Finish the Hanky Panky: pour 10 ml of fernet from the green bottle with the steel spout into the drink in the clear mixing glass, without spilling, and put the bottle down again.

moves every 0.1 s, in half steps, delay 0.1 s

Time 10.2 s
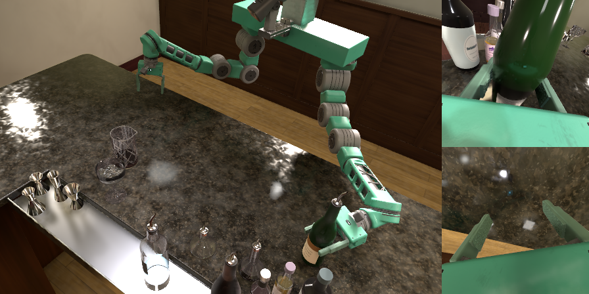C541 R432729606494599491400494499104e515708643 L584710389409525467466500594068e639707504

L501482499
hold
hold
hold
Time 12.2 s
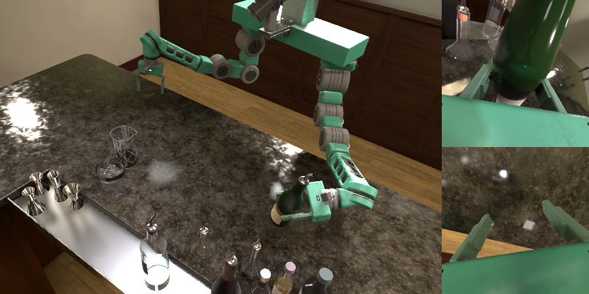C541 R432729606494599491400494499104e515708643 L559704418403523498491471595068e631711510

L420498593520518501500
L420498593518518499500
L421498591518518499500
L421498591518518499500
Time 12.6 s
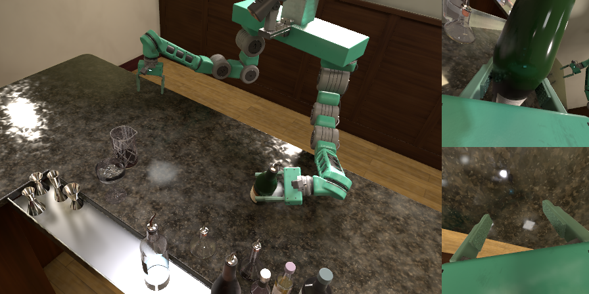C541 R432729606494599491400494499104e515708643 L542704437403523513502458591068e625716516

L422500593518516499500
L422502593517516498500
L422502593517516498500
L423502590517516498500e469506528
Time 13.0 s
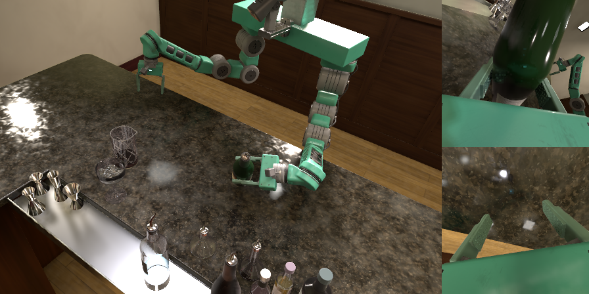C541 R432729606494599492400494499104e515708643 L526705456406521527512447584068e618719523

L423502590517514498500e469504528
Re500502500 L423504590516514496500e471500527
L424504589516516496500
L424502589516516496500
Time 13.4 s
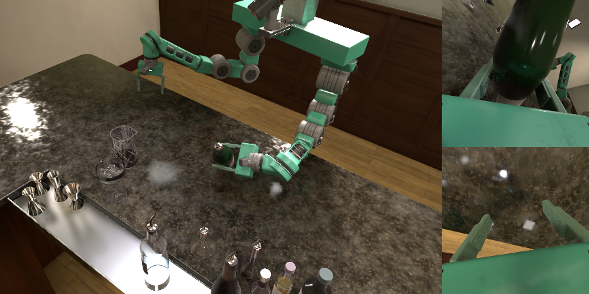C541 R432729606494599491400494499104e515708643 L510706475410519539519438576068e612721529

L426502587517514495500
L425502590516514494500
L424502592516514494500
L424504589516516494500
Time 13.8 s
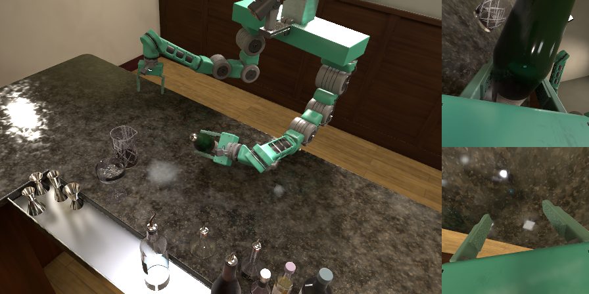C541 R432729606494599491400494499104e515709643 L494707493415517550524429566068e605720533

L424504589516516494500
L424502589516516494500
L426502587514514492500
L426504587516516491500
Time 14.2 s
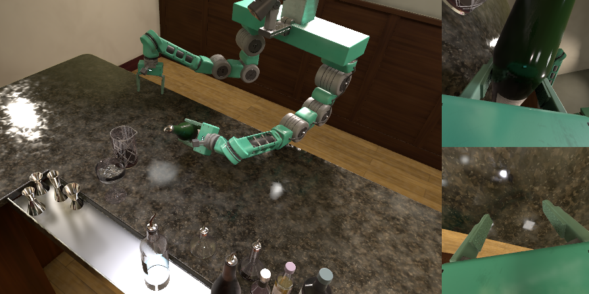C541 R432729606494599491400494499104e515709643 L478708512422515561528420554068e596718536

L427502586516516491500
L427500586516516491500
L430500583515514489500
L439500572513514491500
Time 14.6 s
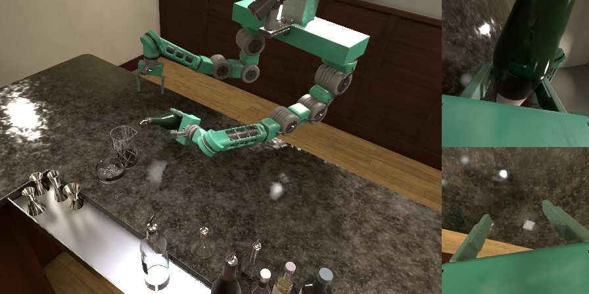C541 R432729606494599491400494499104e515709643 L462709530431512571528413541068e585712538

L454500553510510493500
L472498531506506495500
L488498511
L496496501501502499500
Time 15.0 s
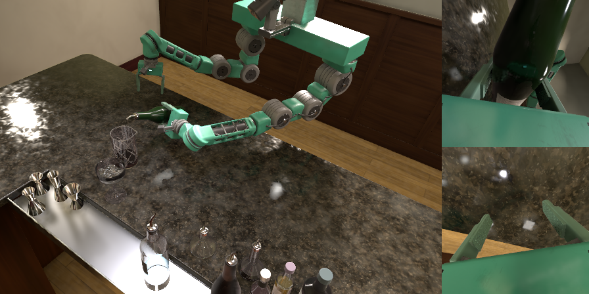C541 R432729606494599491400494499104e515709643 L454710541437511577526410534068e576704540

hold
hold
L502484509510500493500
L505472520520500484500
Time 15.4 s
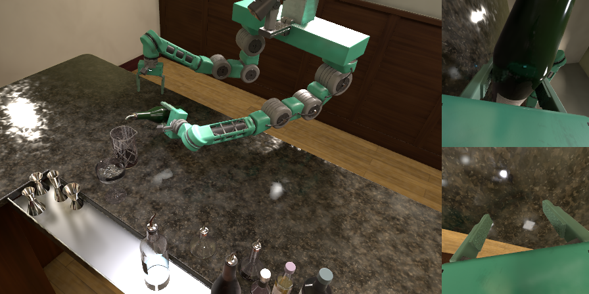C541 R432729606494599491400494499104e515709643 L454710540437510577526409533068e575703539

L505460526526500478500
L505456523529500476500
L502450514532500476500e503506506
L500448506532500476500
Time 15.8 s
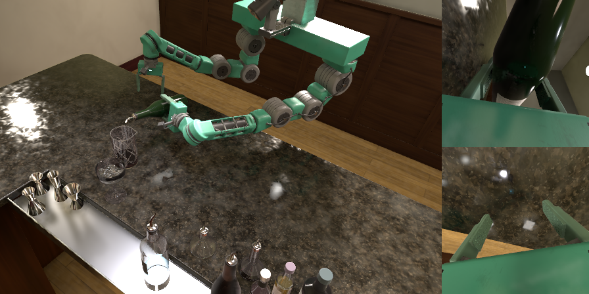C541 R432729606494599491400494499104e515708643 L455702545438505578510402514068e576704542

L499442499532500476500
L496432496532500476500
L492430491531500474500
Re500498500 L488430487531500474500e489476491
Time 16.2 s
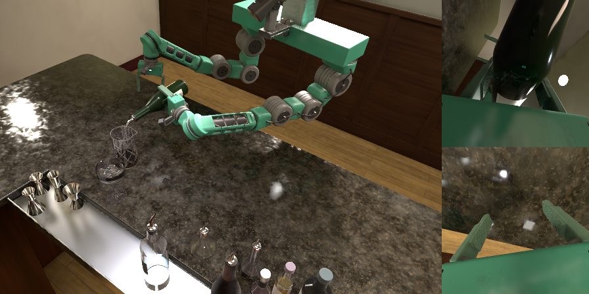C541 R432729606494599491400494499104e515709643 L454691545438497579493401491068e576702541

L485428481529500476500
L484434480529500479500
L489452485519500488500
L496488496504498496500
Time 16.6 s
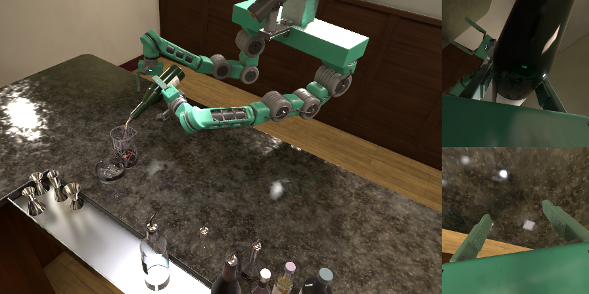C541 R432729606494599491400494499104e515708643 L452677542438490577476408470068e573695539

L505528509487498509500
L513552518475500520500
L515564519469502526500
L512562516468500527500
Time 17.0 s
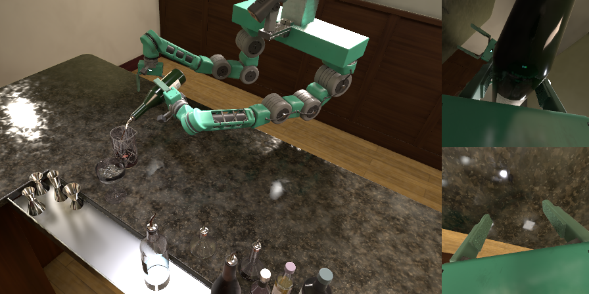C541 R432729606494599491400494499104e515708643 L453684544438494578484403480068e574698540

L508560512468500527500
L504562507469500526500
L501554501471502524500
L497550497468500524500
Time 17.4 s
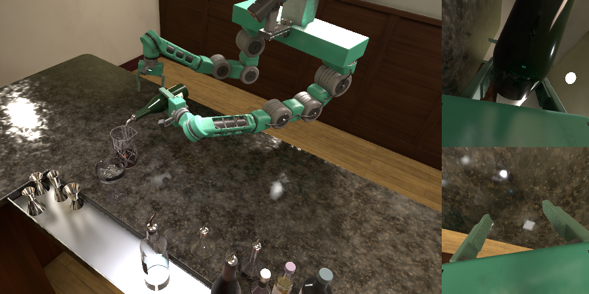C541 R432729606494599491400494499104e515708643 L455697546438501579503400503068e576706542

L493544493468500524500
L492544491469500523500
L491536487474500522500
L491528487478500517500
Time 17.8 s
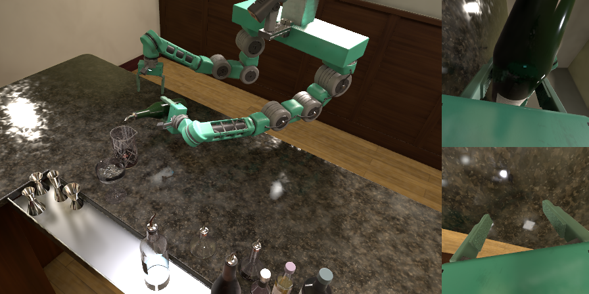C541 R432729606494599491400494499104e515709643 L454707545438508578520405526068e576708541

L493516490488500511500
hold
hold
hold
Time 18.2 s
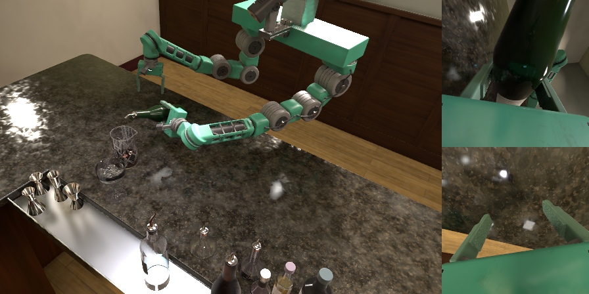C541 R432729606494599491400494499104e515709643 L453710543437510577526409533068e575708541

hold
hold
L499496501
hold
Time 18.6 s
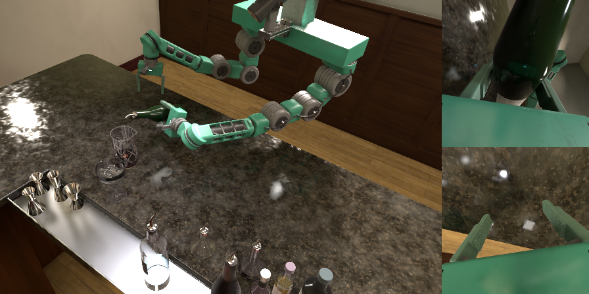C541 R432729606494599491400494499104e515708643 L453710543437510577526409533068e575708541

hold
hold
L506496489499498501500
L517496477497494503500
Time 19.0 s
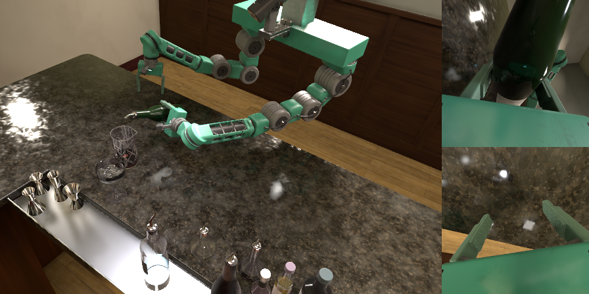C541 R432729606494599491400494499104e515708643 L453710543437510577526409533068e575708541

L536496453491490505500
L552496436488488508500
L563492421487486509500
L567492417487486509500
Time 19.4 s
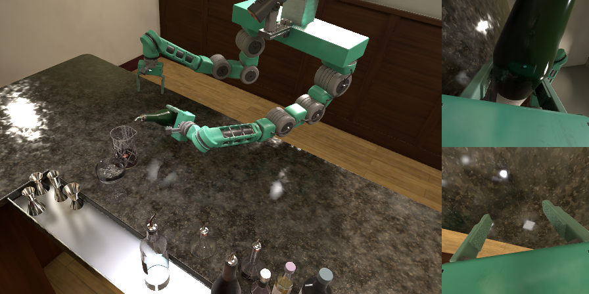C541 R432729606494599491400494499104e515708643 L461710533431513571527413542068e581715540

L570490414487486509500
L570490414487486509500
L570490411486484508500
L570490411486486508500
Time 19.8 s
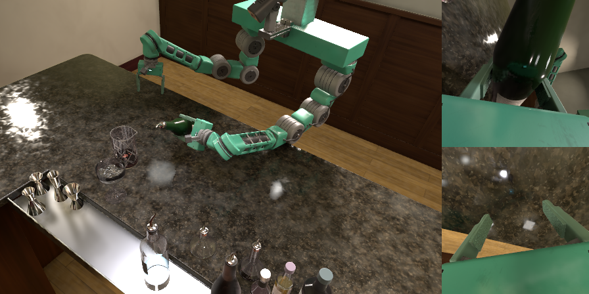C541 R432729606494599491400494499104e515708643 L476709515423515562527420553068e592722537

L572492410487486507500
L570492411487486507500
L572490412487486507500
L572490412486486505500
